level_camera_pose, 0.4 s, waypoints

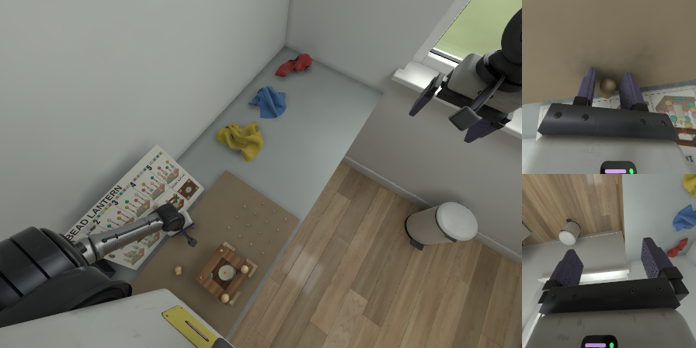R 345 342 253, 0 100 0, -83 0 56, 94. L -313 933 141, 4 100 -5, -84 0 -55, 39. Base. Camera 1790, 0 92 38, 100 0 0
R586585313500600500417500556094 L422733285504600495416500445039 B500500500

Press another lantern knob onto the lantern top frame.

L422734285504600495416500445016
